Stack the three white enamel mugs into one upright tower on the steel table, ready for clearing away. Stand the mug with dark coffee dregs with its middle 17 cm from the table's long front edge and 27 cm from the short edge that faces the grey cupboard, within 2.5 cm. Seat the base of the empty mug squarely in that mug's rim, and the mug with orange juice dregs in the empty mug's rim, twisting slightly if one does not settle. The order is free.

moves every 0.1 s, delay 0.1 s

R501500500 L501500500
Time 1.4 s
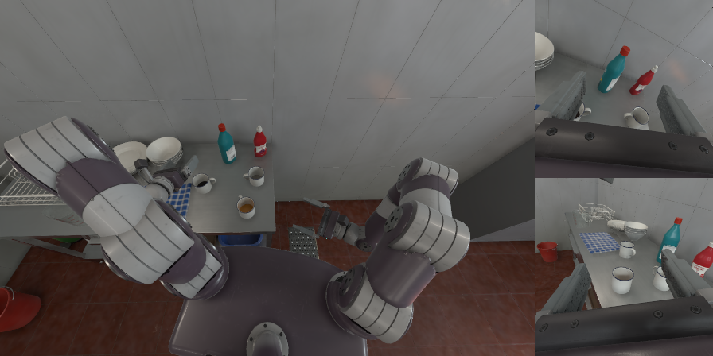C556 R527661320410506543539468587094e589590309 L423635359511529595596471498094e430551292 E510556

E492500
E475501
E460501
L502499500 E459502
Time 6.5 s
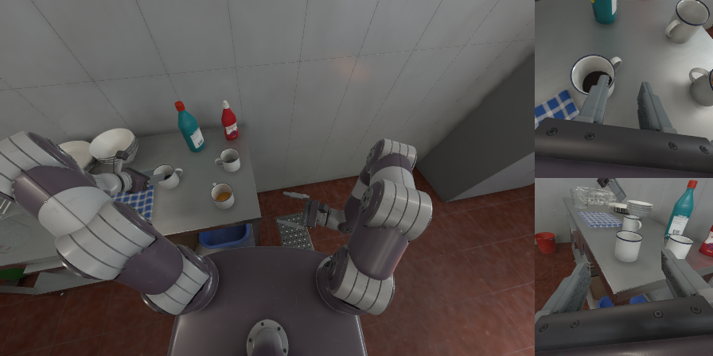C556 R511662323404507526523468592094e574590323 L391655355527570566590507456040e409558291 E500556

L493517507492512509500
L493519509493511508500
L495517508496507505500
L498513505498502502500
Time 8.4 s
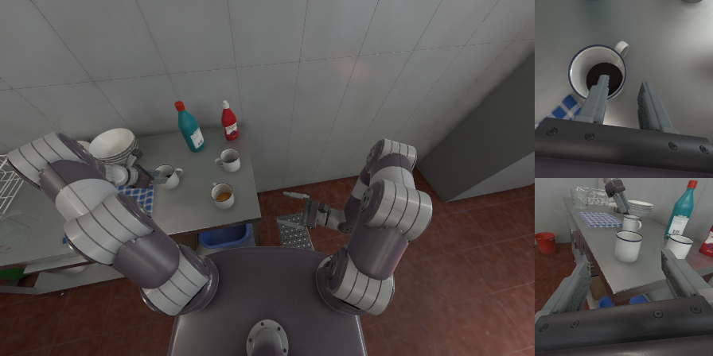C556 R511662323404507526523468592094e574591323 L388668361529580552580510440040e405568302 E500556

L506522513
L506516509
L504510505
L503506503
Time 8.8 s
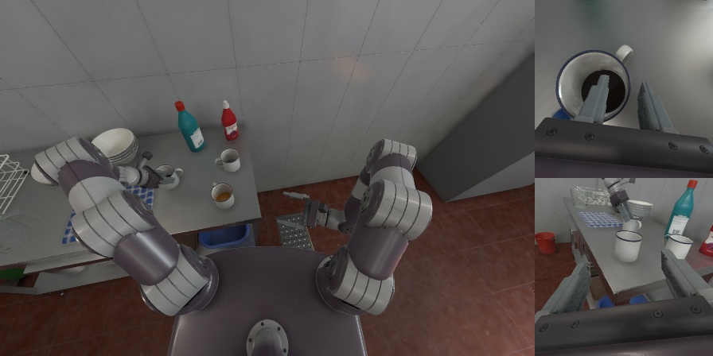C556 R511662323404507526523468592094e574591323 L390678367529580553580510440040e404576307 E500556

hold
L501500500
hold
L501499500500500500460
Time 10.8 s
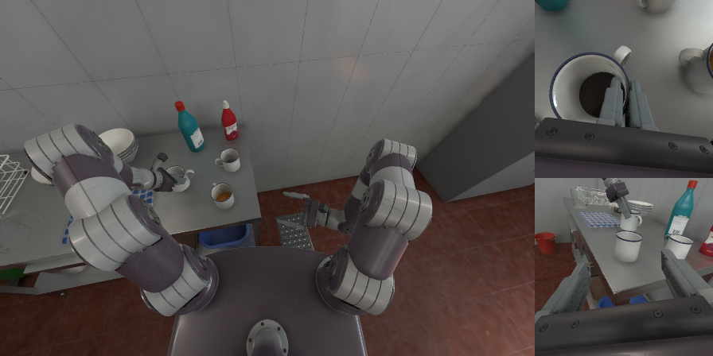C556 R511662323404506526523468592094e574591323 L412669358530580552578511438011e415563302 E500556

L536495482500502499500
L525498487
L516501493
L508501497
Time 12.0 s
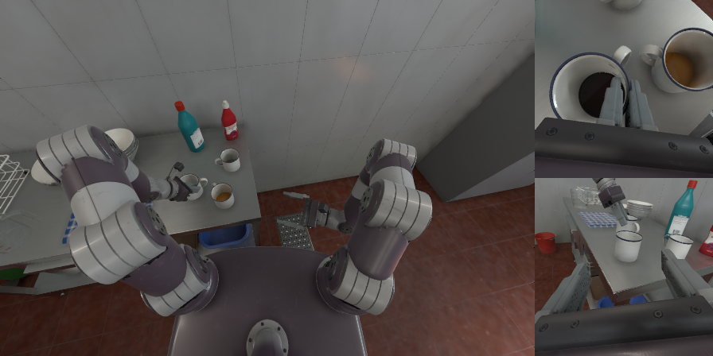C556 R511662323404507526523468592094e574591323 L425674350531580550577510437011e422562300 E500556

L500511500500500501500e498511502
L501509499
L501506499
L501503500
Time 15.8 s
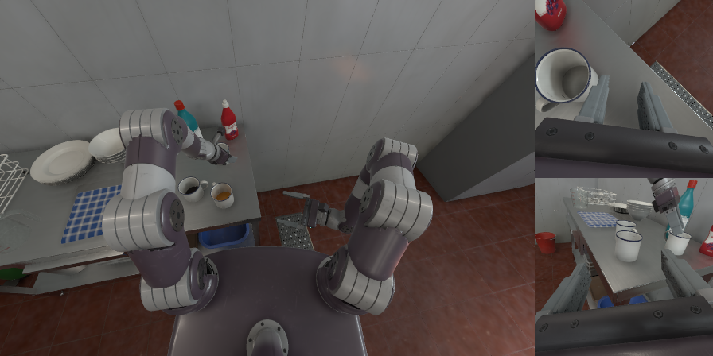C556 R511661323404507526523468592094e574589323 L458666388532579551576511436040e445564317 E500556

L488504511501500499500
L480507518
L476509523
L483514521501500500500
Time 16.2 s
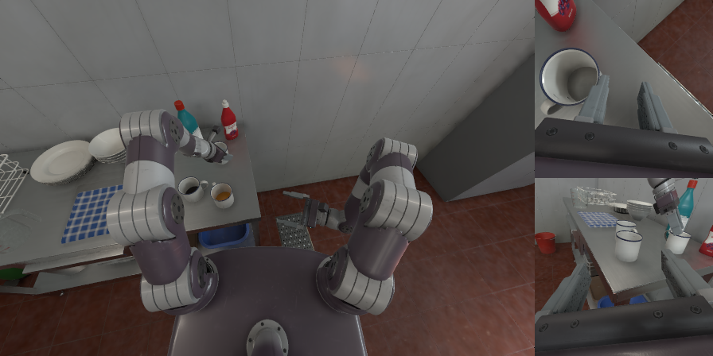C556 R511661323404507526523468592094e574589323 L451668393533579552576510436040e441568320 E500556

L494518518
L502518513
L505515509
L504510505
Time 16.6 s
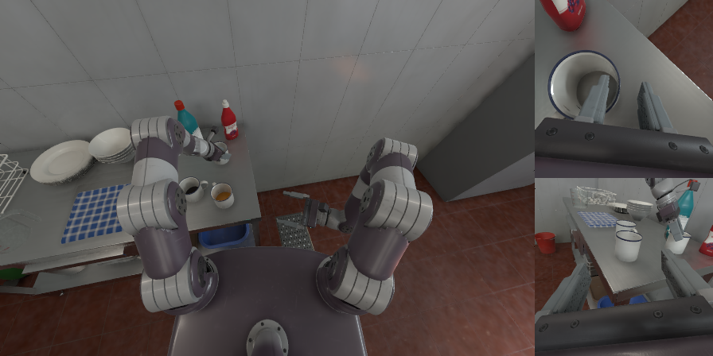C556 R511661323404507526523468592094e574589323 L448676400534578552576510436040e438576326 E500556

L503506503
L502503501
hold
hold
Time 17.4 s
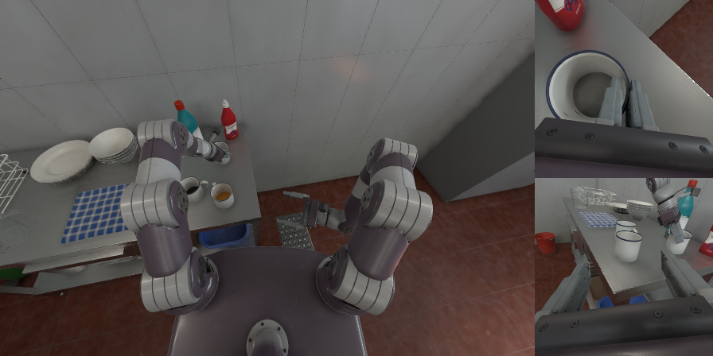C556 R511661323404507526523468592094e574589323 L449678402533578553576511436012e439580328 E500556

hold
hold
L501495498
L501489497
L498478493
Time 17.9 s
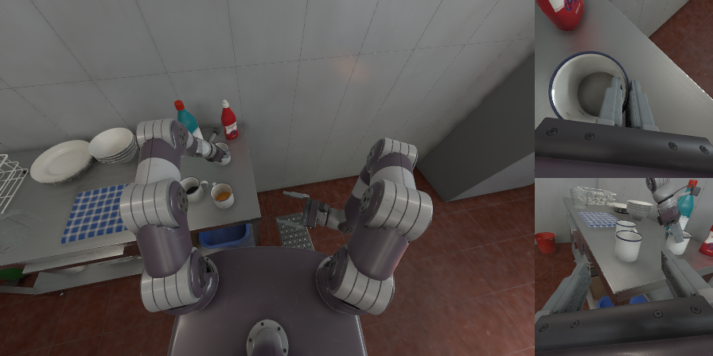C556 R511661323404507526523468592094e574589323 L449677401534578552576510436011e439579327 E500556

L494471485500500500500
L489466474499500499500
L484465464498500498500
L481467458498500498500
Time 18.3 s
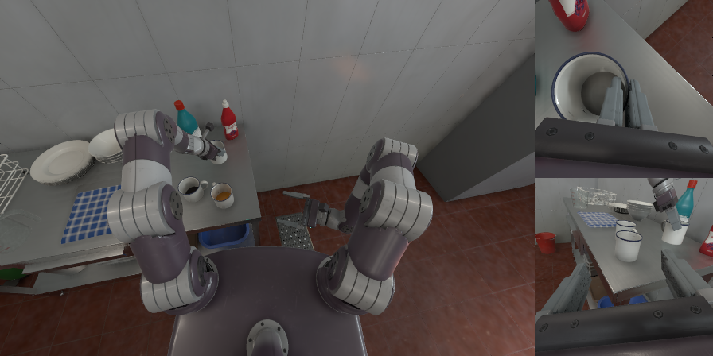C556 R511661323404506526523468592094e574589323 L445665393534578552576509436010e437569321 E500556

L479472456498500497500
L479477454497500497500
L478480453497500497500
L478484452497500498500
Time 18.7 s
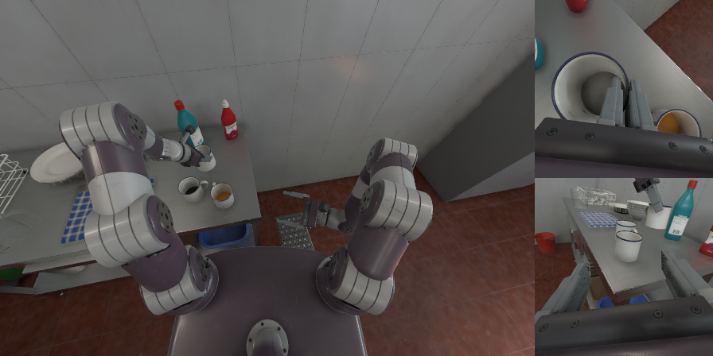C556 R511661323404506526523468592094e574589323 L436653374537578550577504437010e433555307 E500556

L478488452498500498500
L480494456
L482499462499501499500
L489505475
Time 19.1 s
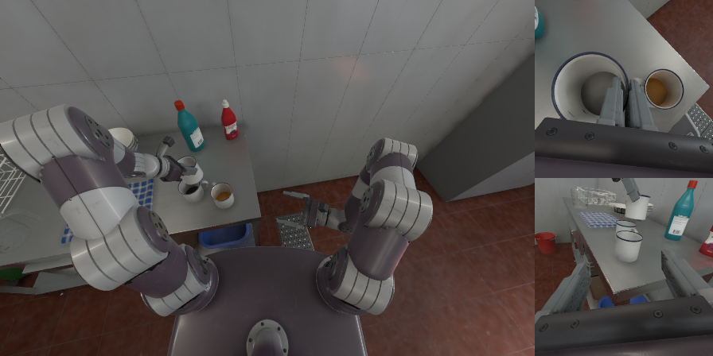C556 R511661323404506526523468592094e574589323 L427649355539578549577500437010e429548294 E500556

L494508487
L498507495499500501500
hold
hold
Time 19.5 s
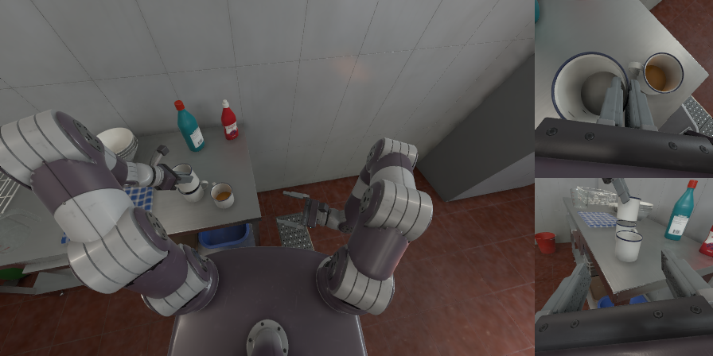C556 R511661323404507526523468592094e574589323 L425652349540578548577499436010e426549292 E500556

hold
L500495500501500504500
L500493501503500508500
L500497501503500509500
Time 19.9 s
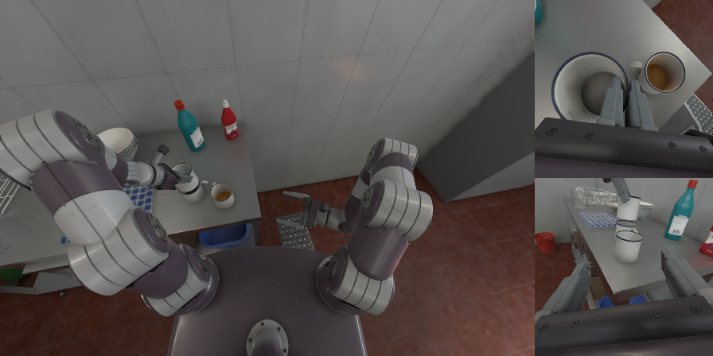C556 R511661323404507526523468592094e574589323 L424651349537580548577503436010e427548291 E500556

L500503500502500508500
L501504500501500505500
L501501500
hold
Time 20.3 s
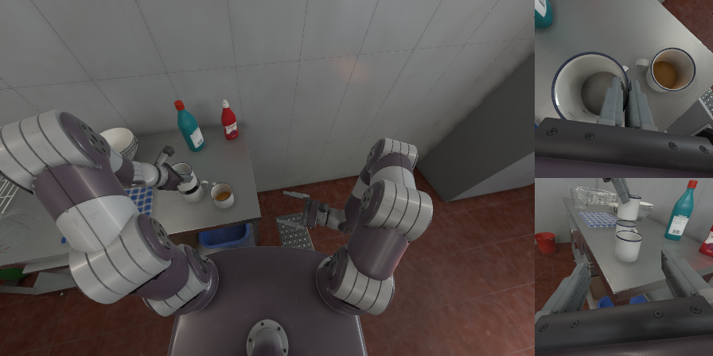C556 R511661323404507526523468592094e574589323 L424652350529581550576512437010e430547290 E500556

hold
L501503500
L501507501
L501509501499500500500
L501510500
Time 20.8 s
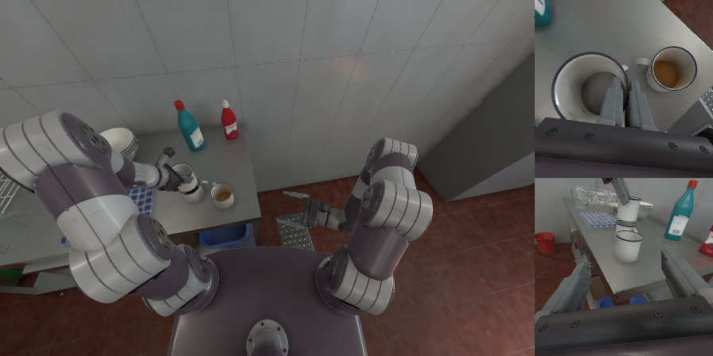C556 R511661323404507526523468592094e574589323 L424654350529581550576512436010e430548291 E500556

L501509500
L501507500
L501505500
L501504500
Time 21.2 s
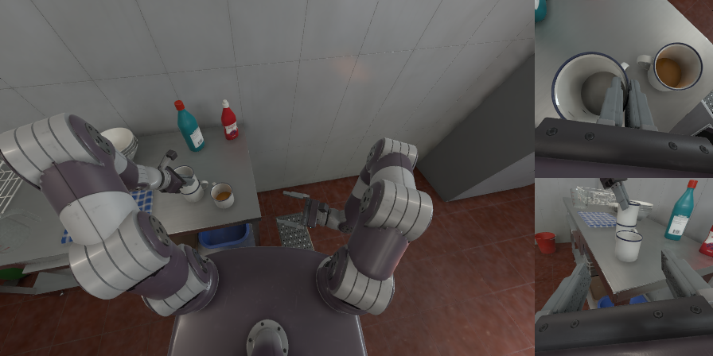C556 R511661323404507526523468592094e574589323 L424658350529582549576511436010e428551293 E500556

hold
hold
hold
L501503500499500500530
hold
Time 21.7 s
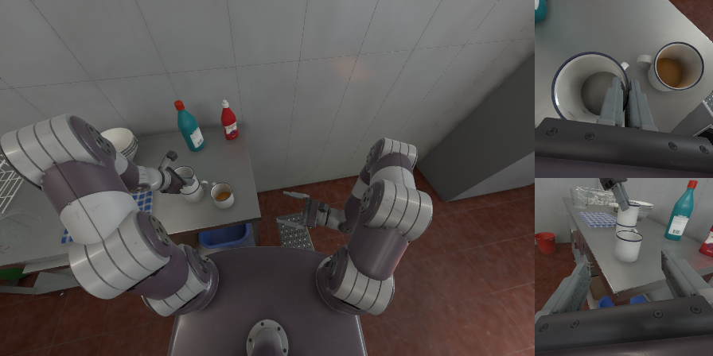C556 R511661323404507526523468592094e573590323 L424658350529582550576512436010e428551293 E500556

hold
hold
hold
hold
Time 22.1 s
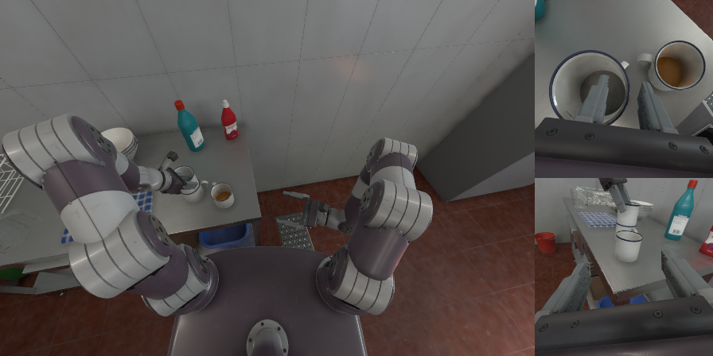C556 R511661323404507526523468592094e574589323 L424659350529582549576511436040e428552293 E500556

hold
L500495499
L500490498
L503481495
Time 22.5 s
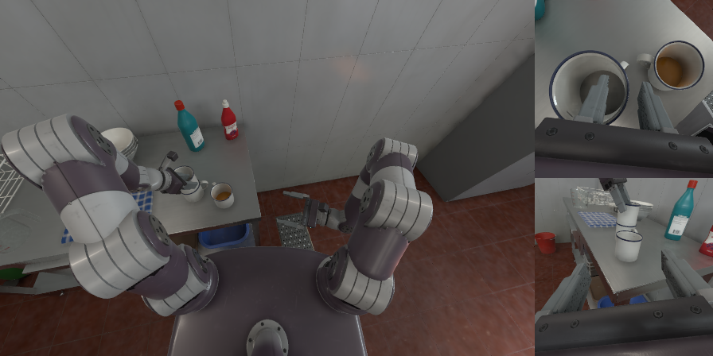C556 R511661323404507526523468592094e574589323 L424658350529582549576511436040e428551293 E500556

L507475491500502500500
L515477487500506501500
L523484484499510501500
L531497482498514501500
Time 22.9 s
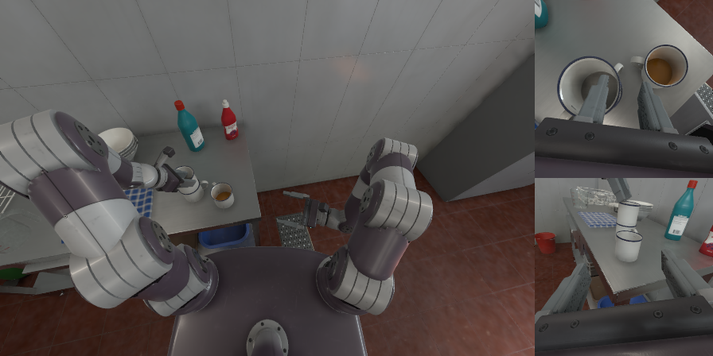C556 R511661323404506526523468592094e574589323 L427649346530582549574512434040e433545287 E500556

L535510482498517501500
L536520484498518501500
L535525486498517501500
L532527489498514501500
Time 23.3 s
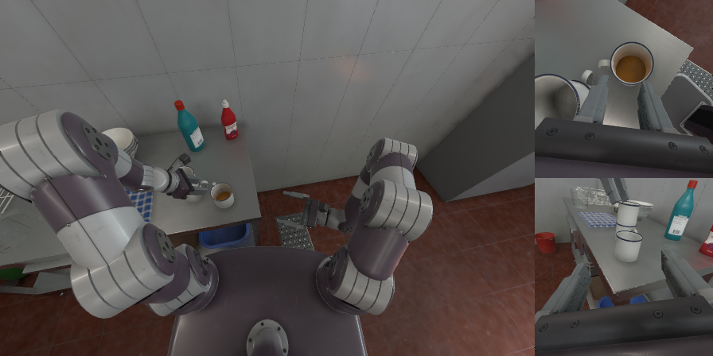C556 R511661323404507526523468592094e574589323 L440652339539584538556512418040e437544286 E500556

L527527492499510501500
L518522496
L510515499500501500500
hold
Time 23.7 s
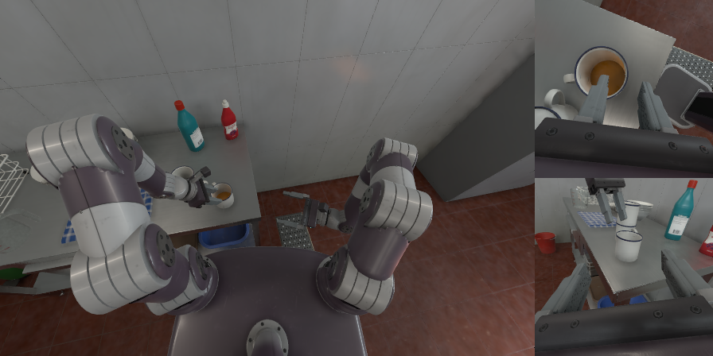C556 R511661323404507526523468592094e574589323 L451663335543585531543511410040e438550292 E500556

hold
L501500501
hold
hold
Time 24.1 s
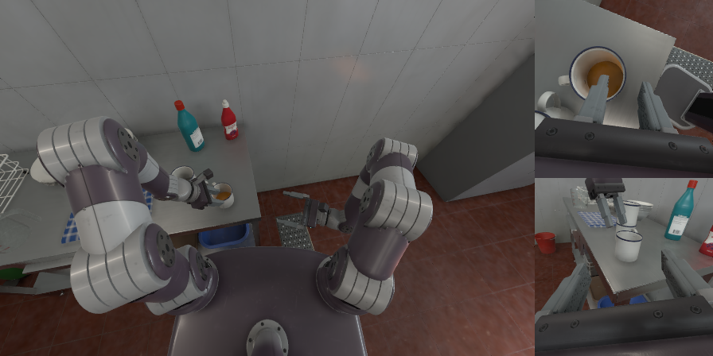C556 R511661323404507526523468592094e574589323 L452665335543585531543511410040e438552294 E500556

L503506502
L505513505
L507520507
L508523508
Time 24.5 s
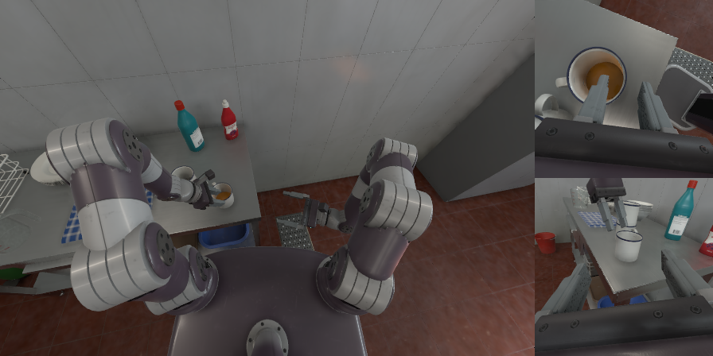C556 R511661323404507526523468592094e574589323 L453668336543585531543511410040e438554296 E500556

L507520506
L506514504
L504509503
L503506502
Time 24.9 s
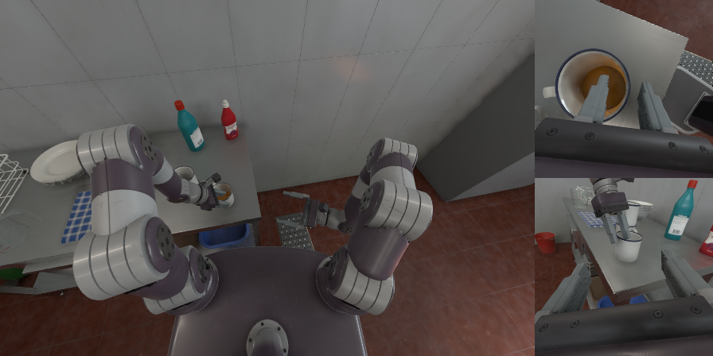C556 R511661323404507526523468592094e574589323 L456677339543585530543510410040e438562301 E500556

hold
hold
hold
L501500500500500500460
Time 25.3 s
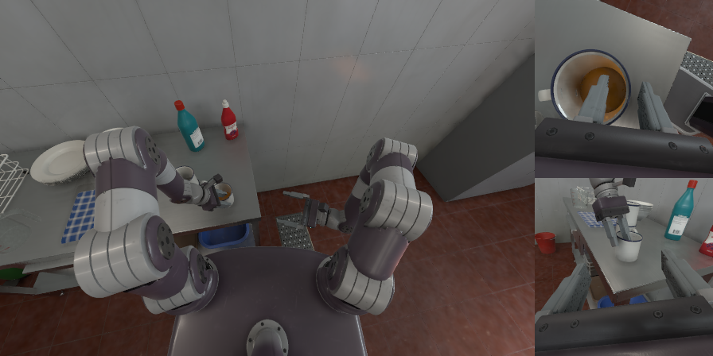C556 R511661323404507526523468592094e574589323 L456678339543585531543511410040e438563302 E500556

hold
hold
hold
hold
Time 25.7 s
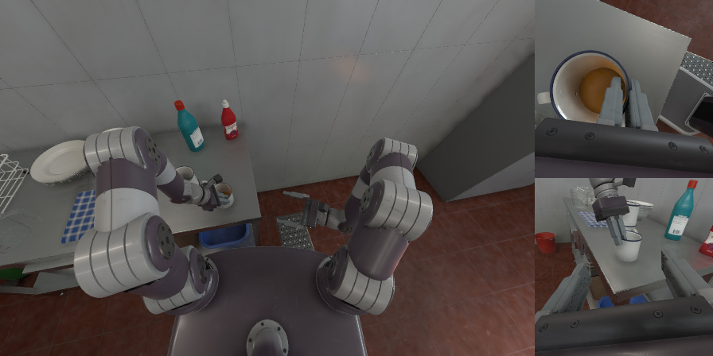C556 R511661323404507526523468592094e574589323 L456678339543585531543510410011e438563302 E500556

hold
hold
hold
L501495500
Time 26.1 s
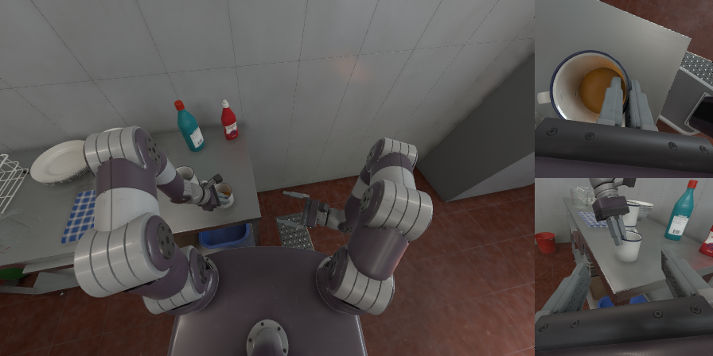C556 R511661323404507526523468592094e574589323 L456679339543585530543510410011e438563302 E500556

L501489500
L501479500e504485486
L500470501500499500500
L498459501500496500500
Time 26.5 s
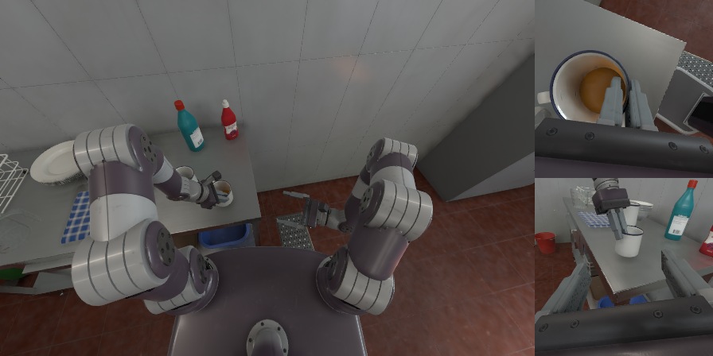C556 R511661323404507526523468592094e574589323 L456672339543585531543510411011e439559299 E500556

L497452502500493500500
L494449503500491500500
L491448504500489500500
L487449505500487500500
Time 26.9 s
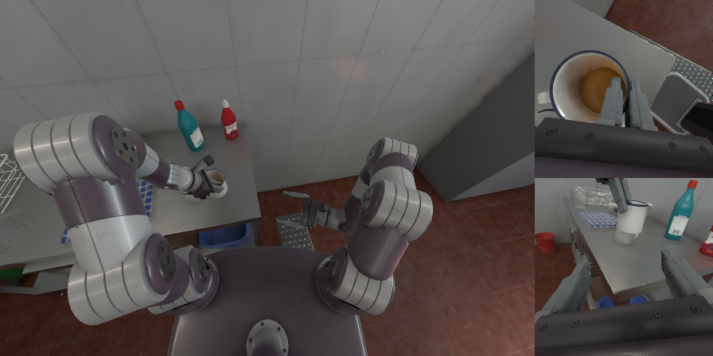C556 R511661323404506526523468592094e574589323 L454652340539585535553511416011e443545287 E500556

L483451507500487500500
L476455509500487500500
L468461511500488500500
L461474514500489501500
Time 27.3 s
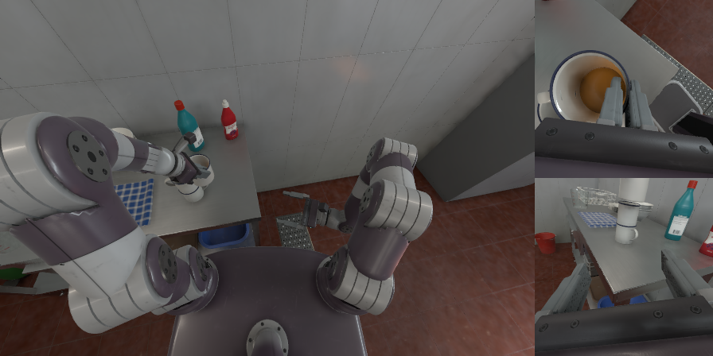C556 R511661323404506526523468592094e573589323 L445631343531585542569510428011e447535274 E500556

L458489515500491501500
L462503514500494501500
L469513511500496501500
L480515507
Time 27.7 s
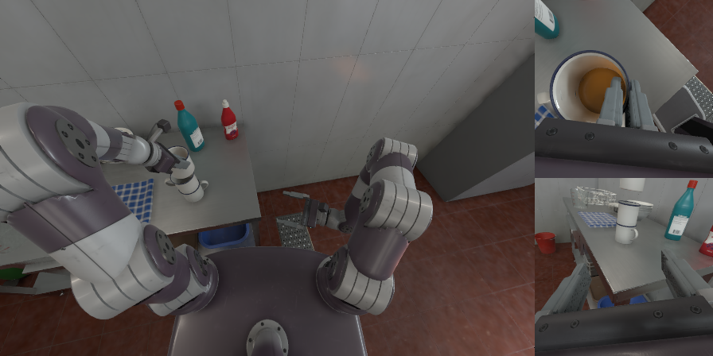C556 R511661323404507526523468592094e574589323 L428629348526585545576510436011e443535276 E500556

L490512503
L497506501
hold
L501500499
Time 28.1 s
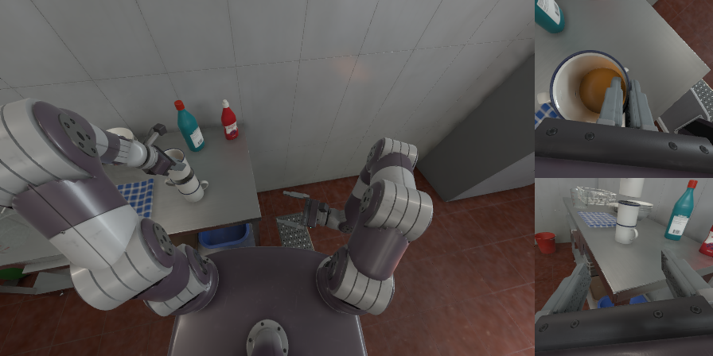C556 R511661323404507526523468592094e574589323 L424633350525586545577511437011e438537281 E500556

hold
L501500500
L501503501
L501507501500500500500
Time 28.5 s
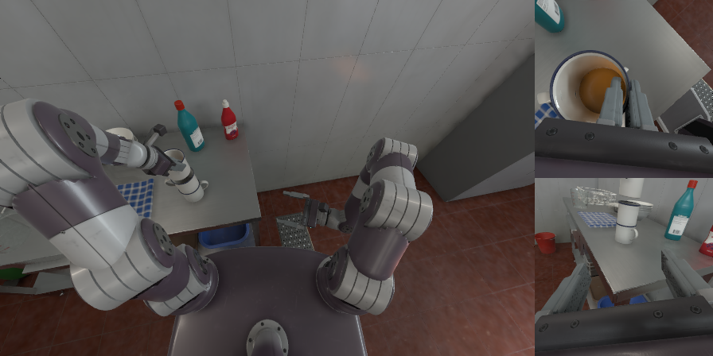C556 R511661323404507526523468592094e574589323 L424633350525586545577511437011e438537281 E500556

L501509501
L501509500500500500500
L501509500
L501507500
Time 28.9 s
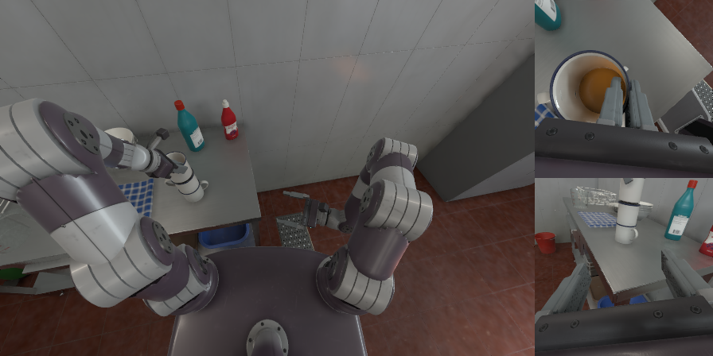C556 R511661323404507526523468592094e574589323 L424638350526586545577510437011e437539283 E500556

L501505500500500500500
L501504500
L501503500
hold
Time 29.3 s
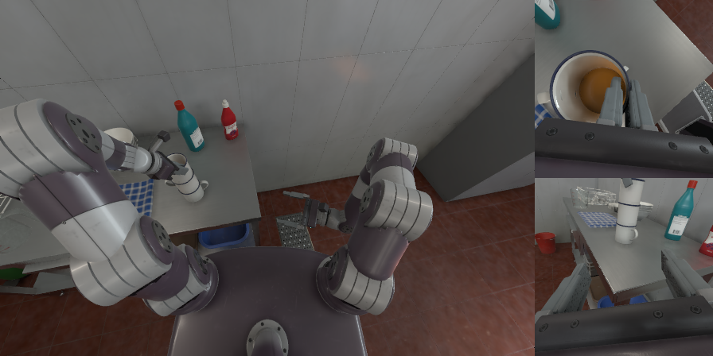C556 R511661323404506526523468592094e573589323 L423640350526585545577511437011e436540285 E500556

hold
L501503500499500500529
hold
hold
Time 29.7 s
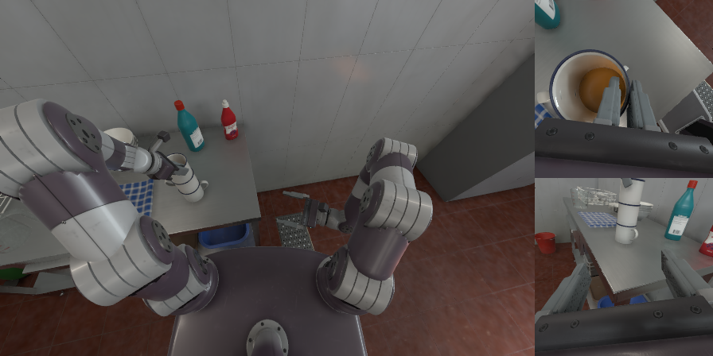C556 R511661323404507526523468592094e573589323 L423640350526586545577510437031e435540285 E500556

hold
hold
hold
hold
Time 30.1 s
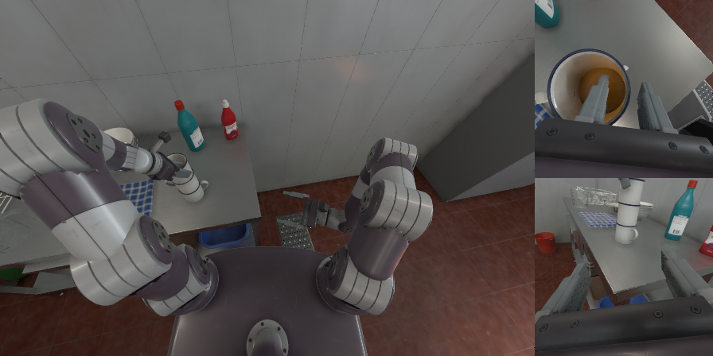C556 R511661323404507526523468592094e574589323 L424640350526586545577510437040e436540285 E500556

hold
L500495500
L500489498
L499481495
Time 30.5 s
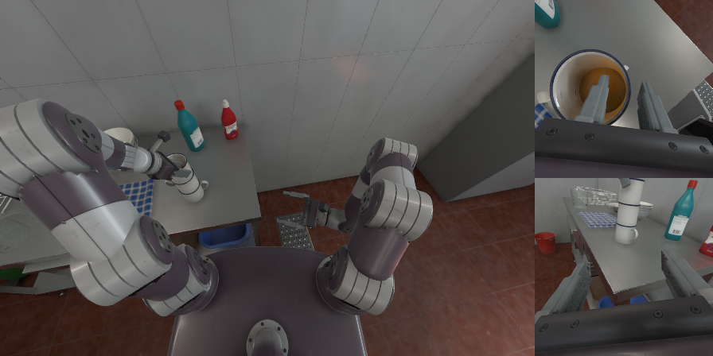C556 R511661323404507526523468592094e574589323 L423639350526586545577510437040e436540284 E500556

L497472492
L493462486
L490457481500500500540
L490460480500500500540
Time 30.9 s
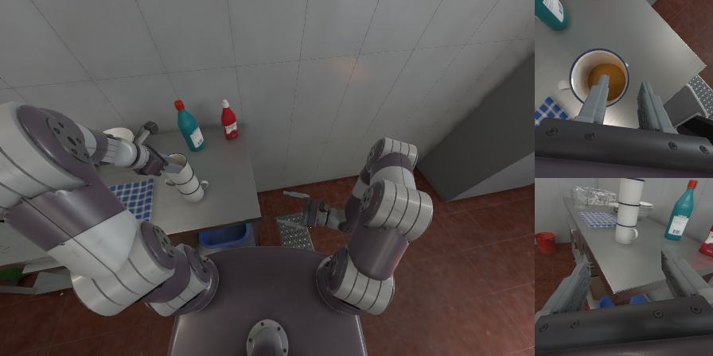C556 R511661323404506526523468592094e574589323 L421626345525585545577510437040e440536277 E500556

L491467482499500500540
L493477487499500500525
L496486492
L499493497
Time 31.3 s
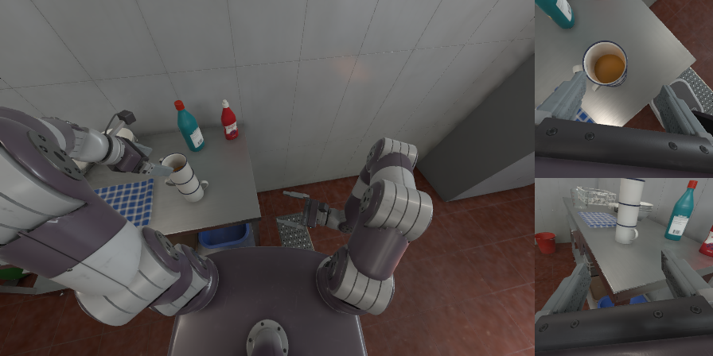C556 R511661323404506526523468592094e574589323 L417613338525586545577511437094e445533268 E500556

L500497500
hold
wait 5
L502500501
hold
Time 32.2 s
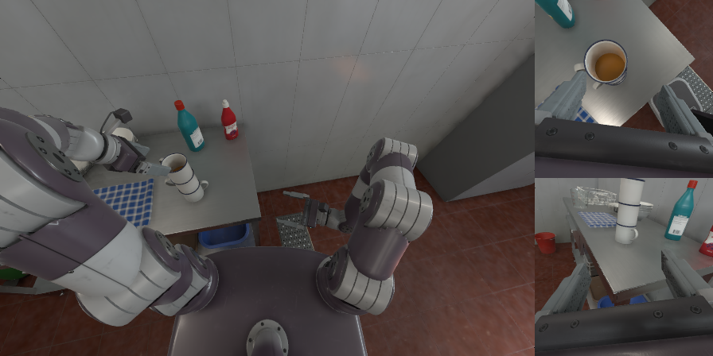C556 R511661323404507526523468592094e574589323 L416612338525586545577510437094e446532267 E500556

hold
hold
hold
hold
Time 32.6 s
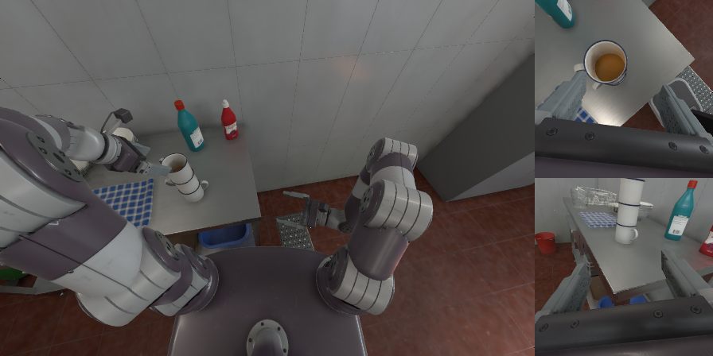C556 R511661323404507526523468592094e574589323 L417612338525586545577510437094e446532267 E500556

hold
hold
hold
hold
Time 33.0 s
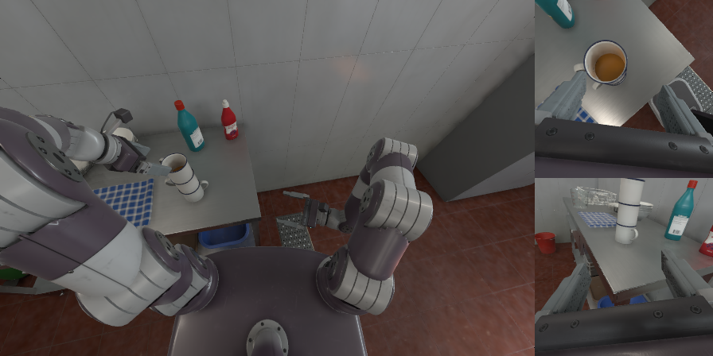C556 R511661323404507526523468592094e574589323 L417612338525586545577510437094e446532267 E500556

done
